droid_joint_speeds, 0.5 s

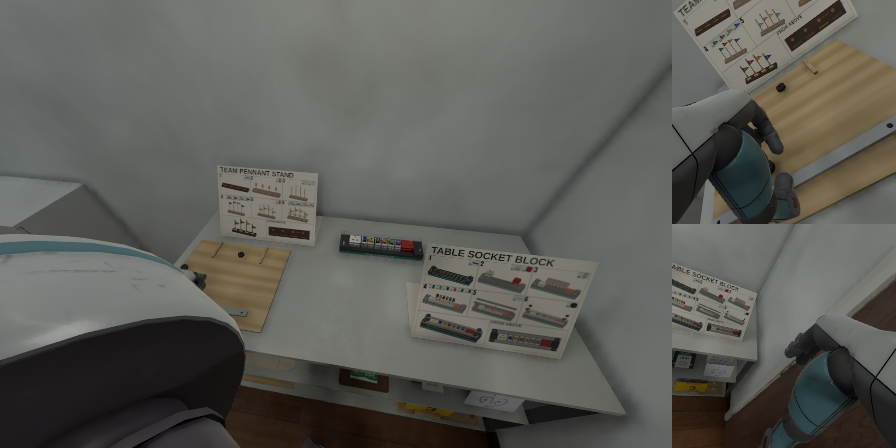R joints -56 51 129 138 117 -101 15, 151 -499 588, 0 0 -100, 100 0 0, 119, tips 21 -14 152, 30 130 154, 6 130 154. L joints -49 18 50 129 48 -49 4, 154 612 56, 1 1 -100, -90 -43 -2, 15, tips 24 -33 133, 26 -83 136, 8 -54 93. Torso joints 548. Base. Head 34 44. Camera 123 46 731, 59 40 -70, 56 -83 0

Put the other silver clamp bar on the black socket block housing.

[0.00, 0.00, 0.00, 0.00, 0.00, 0.00, 0.00, 0.00, 0.000, 0.000, 0.000, 0.000, 0.000, 0.000, 0.000, 0.000, 0.000, 0.01, -0.01, -0.03, -0.03, -0.02, 0.03, -0.01, 0.87, 0.000, 0.000, 0.000, 0.000, 0.000, 0.000, 0.000, 0.000, 0.000, 0.000, 0.000, 0.000, 0.000, 0.00, 0.00]
